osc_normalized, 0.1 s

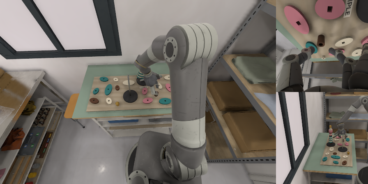R 514 119 84, 0 -45 -89, 100 0 0, 45, tips 0 -36 176, 30 124 157, 0 33 178, -30 124 157. Base. Camera 10 171 768, 55 11 -83, 19 -98 0

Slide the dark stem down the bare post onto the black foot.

[-0.004, 0.000, -0.025, 0.000, 0.000, 0.000, 0.39, 0.000, 0.000, 0.000, 0.000, 0.000, 0.000, 0.000, 0.000, 0.000, 0.000, 0.000, 0.000, 0.000, 0.000, 0.000]
